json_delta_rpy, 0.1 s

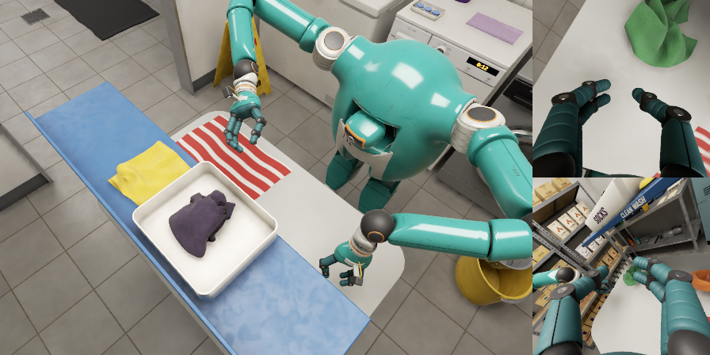R 482 -170 1144, 69 71 -13, 52 -62 -59, 34, tips 0 -26 146, 12 25 147, -12 25 147. L 509 197 929, 28 -4 -96, 54 -82 19, 30, tips 0 24 146, 12 -23 147, -12 -23 147. Base. Camera 845 239 1809, -41 -37 -83, -70 72 2

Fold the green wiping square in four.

{"right": {"position": {"x": 0.1, "y": 1.8, "z": -4.5}, "rotation": {"roll": -0.9, "pitch": -1.6, "yaw": 1.3}}, "left": {"position": {"x": 2.1, "y": -0.7, "z": 1.1}, "rotation": {"roll": 0.7, "pitch": -0.5, "yaw": -1.5}}}
